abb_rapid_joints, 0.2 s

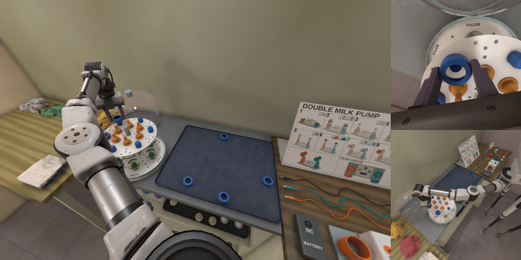R joints -51 100 89 37 -95 -99 -8, 832 364 204, 0 0 -100, 36 -93 0, 45. Torso joints 687. Base. Camera 254 -2 626, 75 -2 -66, -3 -100 0
MoveAbsJ [-50.6,99.9,88.6,37.4,-95.0,-98.5,-8.5], vmax, fine, tool0;
g_MoveTo 45.0;
Set_torso [687.2];
Set_base [0.0,0.0,0.0];

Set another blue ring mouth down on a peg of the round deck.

MoveAbsJ [-51.3,99.5,91.6,39.0,-97.3,-96.2,-9.2], vmax, fine, tool0;
g_MoveTo 39.1;
